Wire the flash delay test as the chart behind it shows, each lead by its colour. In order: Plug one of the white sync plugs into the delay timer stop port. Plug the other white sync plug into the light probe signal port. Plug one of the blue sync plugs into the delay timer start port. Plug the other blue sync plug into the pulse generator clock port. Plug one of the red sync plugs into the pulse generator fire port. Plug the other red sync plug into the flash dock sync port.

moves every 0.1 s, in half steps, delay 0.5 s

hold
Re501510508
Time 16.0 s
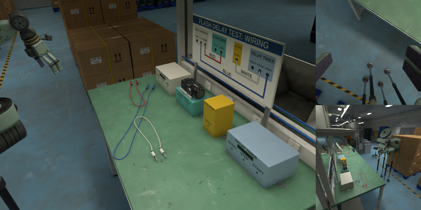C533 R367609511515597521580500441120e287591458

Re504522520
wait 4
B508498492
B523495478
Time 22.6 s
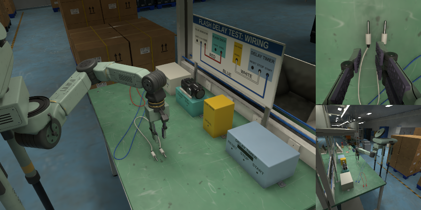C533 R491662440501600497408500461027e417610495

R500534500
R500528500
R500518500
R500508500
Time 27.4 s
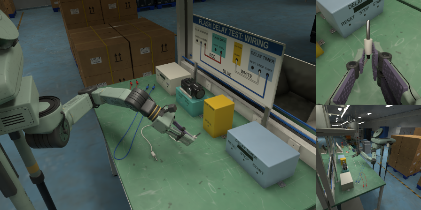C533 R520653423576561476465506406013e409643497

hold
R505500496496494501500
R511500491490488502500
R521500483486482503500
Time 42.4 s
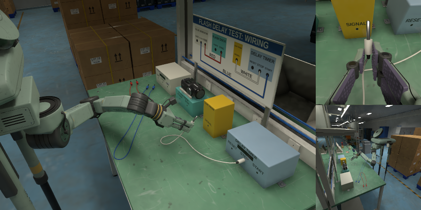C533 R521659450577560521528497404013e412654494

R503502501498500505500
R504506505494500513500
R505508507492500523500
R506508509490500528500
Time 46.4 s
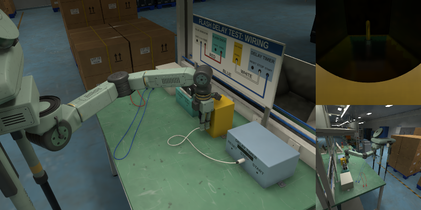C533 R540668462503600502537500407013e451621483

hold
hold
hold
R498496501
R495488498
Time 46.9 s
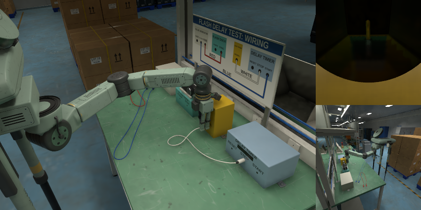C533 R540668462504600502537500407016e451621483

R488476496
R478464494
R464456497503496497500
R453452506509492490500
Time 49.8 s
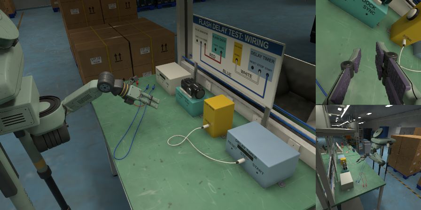C533 R485652489578560517553451431027e360661482

R500500500 B517524500
B511515500
hold
hold
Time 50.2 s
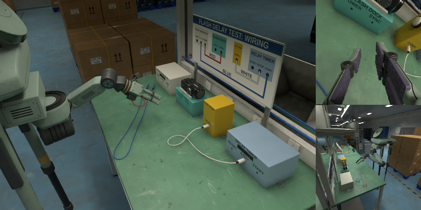C533 R487652499578560517553451431027e362661493

hold
hold
hold
hold
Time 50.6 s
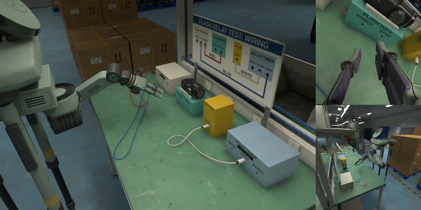C533 R490652513578561517553451431027e365661506

R499500503
R497500510495498504500
R495498524490496508500
R490498545489490515500
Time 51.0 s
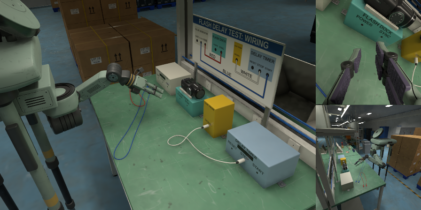C533 R490652512578561517553451431027e365661506

R483496565489486522500
R481496575492482527500
R481496581497480529500
R485498580499482530500
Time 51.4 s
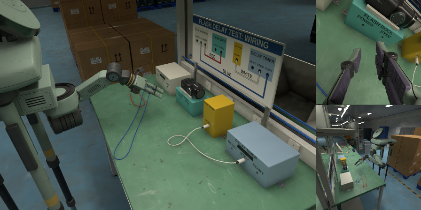C533 R490652513577562517554450432027e365660506

R486498577500482532500
R490502571502482532500
R494506569500482532500
R494514569495482530500
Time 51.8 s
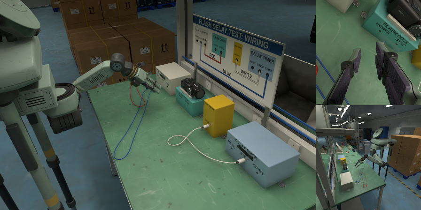C533 R487652526565574518568455442027e368649512

R492522577489484526500
R493534589483484522500
R493542595480482521500
R495546588479482522500
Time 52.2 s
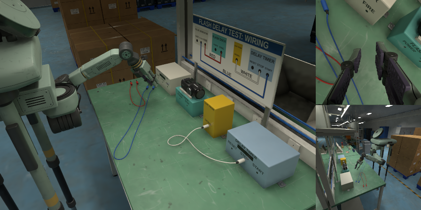C533 R484651543542587525584473452027e375634518

R497544577480482521500
R499534556483486518500
R500522537488490513500
R500512517
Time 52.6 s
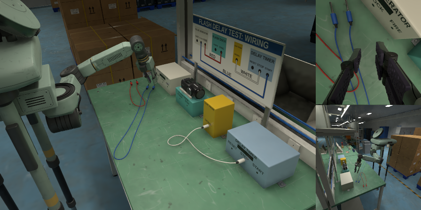C533 R482656560521596521593487465027e388625522

R500504506501498502500
hold
hold
R500508500
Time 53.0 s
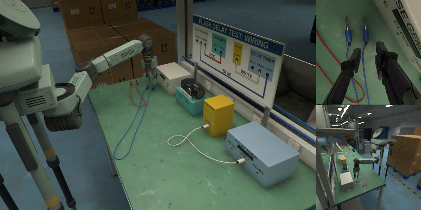C533 R482665577504600506598497478027e406622523

R500516500
R500530500
R499540498
R499542498
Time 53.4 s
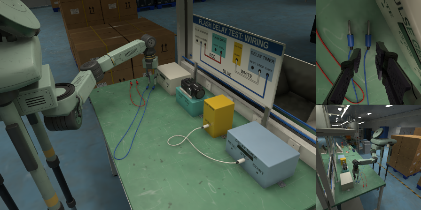C533 R482666579501600504598500481027e411622523

R502536499
R502522499
R500510500
hold
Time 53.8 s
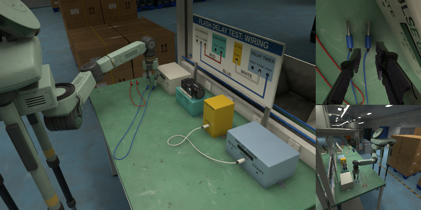C533 R482670579501600504598500481027e410623523

R500502500500498500473
hold
R500500500
hold
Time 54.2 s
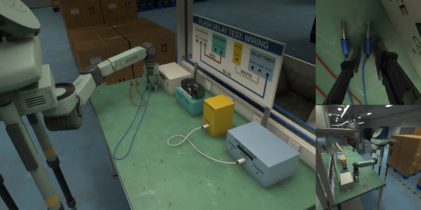C533 R482677579501600504598500481027e409627523

hold
hold
hold
hold
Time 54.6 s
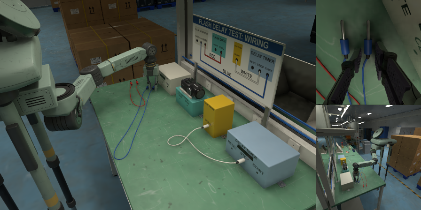C533 R482678579501600504598500482022e409628523

hold
hold
R497492499
R493482494500502500500
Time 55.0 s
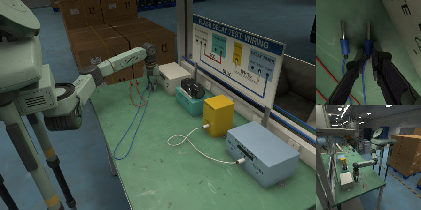C533 R482678579501600504598500482013e409628523

R494468479501504497500
R496458458504506494500
R503456434510510487500
R512460418512514482500
R516464407512516482500
R519468404510514481500e449522492
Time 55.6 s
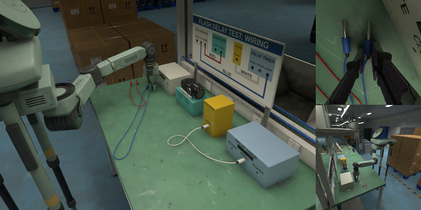C533 R481675578501600504598500481013e406626523

R522472405503514475500e458536491
R523474409499514470500e461540490
R526474410496516469500
R530478408494518468500
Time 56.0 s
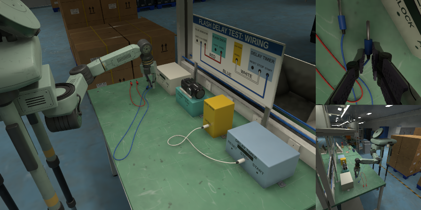C533 R482666565510599512596493474013e395626523

R534480402492518469500
R537486399492516471500
R540492395494516474500
R540498395495518476500
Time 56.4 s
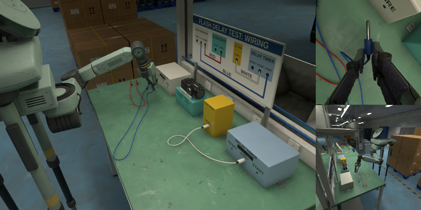C533 R486660544529594515590478463013e384632521

R541502393498518479500
R542502395499516481500
R541502399502514484500
R542502397503512486500e548522502
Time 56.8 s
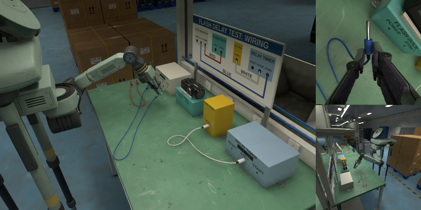C533 R493655523552585506577457454013e380642518

R542500395504512488500
R542500397503514492500
R543502398502516495500
R545500398500514496500
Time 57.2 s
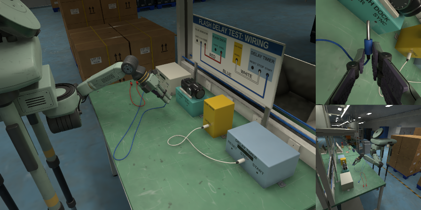C533 R502655500564576498563445446013e383650517

R544500396500514496500
R543500398503514497500
R543500398507512495500
R545500398509510494500
